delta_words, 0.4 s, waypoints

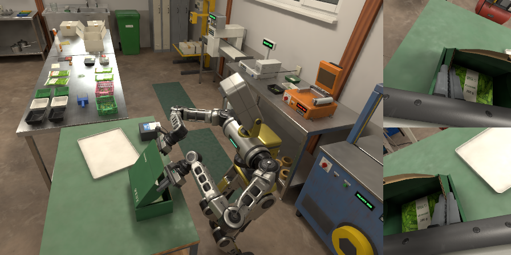R -172 850 921, -73 65 -21, -21 7 97, 2. L -101 849 710, -71 65 -28, -42 -7 90, 2. Base. Camera 1880, 3 58 81, 100 -5 0

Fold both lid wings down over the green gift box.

R right 18 down 31 away 5 tipnear 3 tipleft 12 close 2 L right 17 down 32 away 7 tipnear 5 tipleft 12 close 2 B500500500
